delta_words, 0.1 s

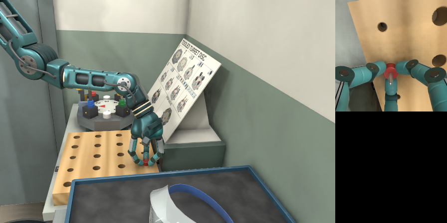R -37 478 675, 0 100 0, -88 0 47, 16, tips 0 -17 152, 14 8 153, -14 8 152. Base. Camera 1387, 3 42 91, 100 -6 0

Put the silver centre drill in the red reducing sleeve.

R right 0 tipaway 0 close 16t500513493i484490490m515490491 B500500500
